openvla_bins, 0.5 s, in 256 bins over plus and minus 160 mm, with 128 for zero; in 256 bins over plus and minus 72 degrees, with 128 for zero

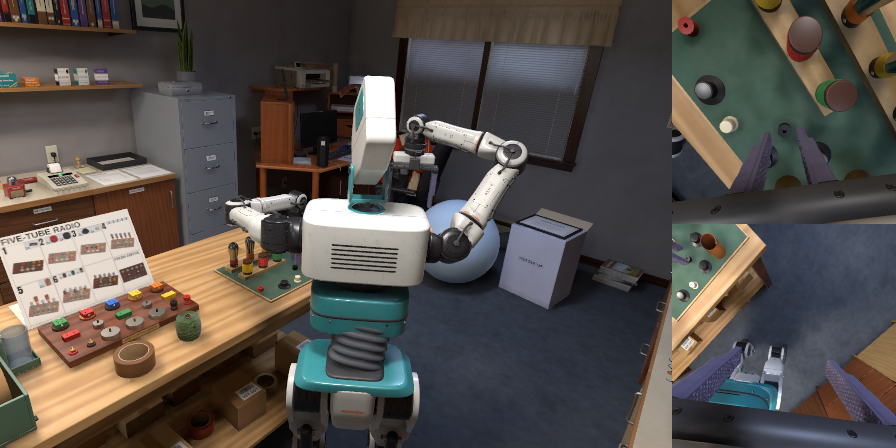R 243 -73 1496, -5 93 37, 100 7 -3, 128. L -165 144 1831, -6 93 37, -42 -36 84, 38. Base. Camera 884, 5 -93 -37

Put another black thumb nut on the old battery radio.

128 128 128 128 128 128 255 127 137 132 128 128 128 77 128 128 128
